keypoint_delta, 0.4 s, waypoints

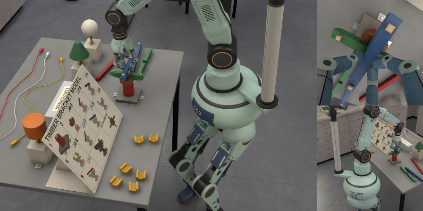R -146 1056 1389, 8 100 -2, -97 8 22, 11, tips 0 -20 147, 6 9 143, -7 9 143. Base. Camera 1225, 0 68 73, 100 1 0

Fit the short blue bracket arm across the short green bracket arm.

R500504501487502501509500496t500521489i497485495m505483493
